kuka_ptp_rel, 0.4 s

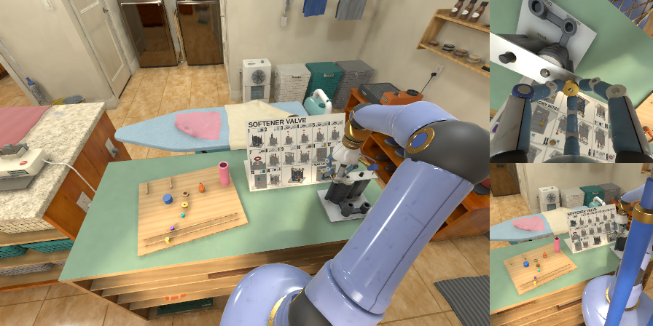R joints 57 35 36 92 -23 61 -104, 479 -260 161, -1 0 -100, 1 100 0, 24, tips 0 -22 145, 19 11 145, -13 9 144. Torso joints 574. Base. Camera 20 140 750, 69 -9 -72, -13 -99 0

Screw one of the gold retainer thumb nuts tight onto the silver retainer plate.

PTP_REL {A1 5.76, A2 3.07, A3 9.33, A4 -0.03, A5 -6.94, A6 2.25, A7 -40.60}
GRIP(18.4)
SET_thumb({thumb_x 0.0, thumb_y 1.3, thumb_z -0.3})
SET_middle({middle_x -1.9, middle_y -1.1, middle_z 0.8})
